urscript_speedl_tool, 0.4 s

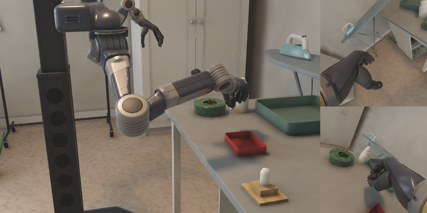R 253 387 1243, 13 89 44, 56 -44 71, 18, tips 15 31 124, 21 64 125, 4 64 126, -12 58 122, -28 60 109. L -50 265 1865, 0 100 0, -98 0 -21, 73, tips 15 -3 124, 21 -91 125, 4 -91 125, -12 -92 122, -28 -93 108. Base. Camera 1312, -1 31 95, 100 2 0

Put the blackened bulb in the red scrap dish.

speedl(in_tool([-0.093, -0.075, -0.047, -0.22, -0.09, 0.64]), a=5) # right
rq_move(247) # right
set_thumb([0.000, 0.000, 0.000]) # right
set_index([0.000, 0.000, 0.000]) # right
set_middle([0.000, 0.000, 0.000]) # right
set_ring([0.000, 0.000, 0.000]) # right
set_little([0.000, 0.000, 0.000]) # right
speedl(in_tool([0.000, 0.000, 0.000, 0.00, 0.00, 0.00]), a=5) # left
rq_move(59) # left
set_thumb([0.000, 0.000, 0.000]) # left
set_index([0.000, 0.000, 0.000]) # left
set_middle([0.000, 0.000, 0.000]) # left
set_ring([0.000, 0.000, 0.000]) # left
set_little([0.000, 0.000, 0.000]) # left
set_base([0.000, 0.000, 0.000])
